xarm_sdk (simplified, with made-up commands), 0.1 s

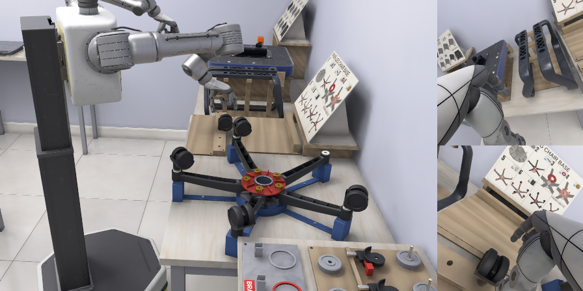R 589 60 910, 13 -5 -99, 90 -42 14, 52, tips 11 4 134, 16 98 135, 7 47 80, -11 44 71. L 486 521 1093, 0 0 -100, -100 0 0, 53, tips 11 -4 134, 17 -98 136, 7 -47 80, -11 -44 71. Base. Camera -138 -1511 1620, 36 81 -46, 92 -39 4
right.set_servo_cartesian([588.8, 59.6, 909.7, 172.1, -0.2, 64.8])
right.set_gripper_position(430)
right.move_thumb(11.0, 3.9, 133.8)
right.move_index(16.1, 98.1, 135.4)
right.move_middle(6.7, 47.1, 80.0)
right.move_ring(-10.6, 43.6, 71.2)
left.set_servo_cartesian([486.4, 521.0, 1092.5, -180.0, -0.1, -90.3])
left.set_gripper_position(432)
left.move_thumb(10.9, -3.7, 133.8)
left.move_index(16.5, -97.8, 135.6)
left.move_middle(7.0, -47.4, 80.0)
left.move_ring(-10.6, -43.7, 71.2)
base.move(0.0, 0.0, 0.0)

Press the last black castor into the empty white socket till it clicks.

right.set_servo_cartesian([589.9, 59.7, 894.8, 172.2, -0.1, 65.3])
right.set_gripper_position(431)
right.move_thumb(11.0, 4.2, 133.9)
right.move_index(16.0, 98.4, 135.4)
right.move_middle(6.8, 47.1, 80.1)
left.set_servo_cartesian([486.4, 521.2, 1092.5, -180.0, -0.1, -90.3])
left.set_gripper_position(434)
left.move_thumb(10.4, -3.7, 133.8)
left.move_index(16.5, -97.6, 135.6)
left.move_middle(7.0, -47.4, 80.1)
left.move_ring(-10.6, -44.0, 70.8)
